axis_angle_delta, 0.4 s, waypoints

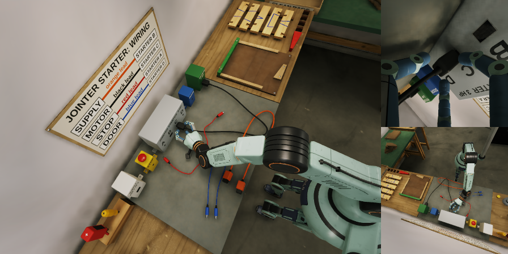R 711 10 55, 81 -41 -42, 47 3 88, 47, tips 0 -32 147, 27 16 146, -28 16 147. Base. Camera 415 275 908, 29 -31 -91, -87 -48 -11

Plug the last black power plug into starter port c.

position: -1.0 -0.4 0.5; rotation: 0.98 -0.14 -0.16 16.9; gripper: 4.6; thumb: 0.0 0.0 0.0; index: 0.0 0.0 0.0; middle: 0.1 -0.1 0.0
base: 0.0 0.0 0.0
